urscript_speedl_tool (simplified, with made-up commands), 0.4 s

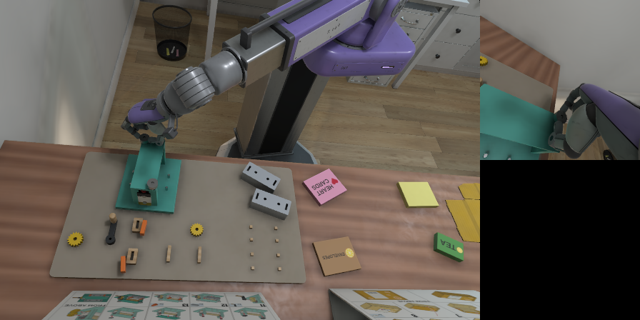R -119 655 498, 2 100 -2, -96 2 27, 2, tips 17 31 104, 18 64 105, 7 32 70, -8 29 65, -17 31 56. Base. Camera 766, 14 81 58, 98 -18 0

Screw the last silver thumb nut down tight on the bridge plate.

speedl(in_tool([-0.001, 0.000, -0.001, 0.00, 0.09, -0.01]), a=5)
rq_move(255)
set_thumb([0.000, 0.000, 0.000])
set_index([0.000, 0.000, 0.000])
set_middle([0.000, 0.000, 0.000])
set_ring([0.000, 0.000, 0.000])
set_little([0.000, 0.000, 0.000])
set_base([0.000, 0.000, 0.000])
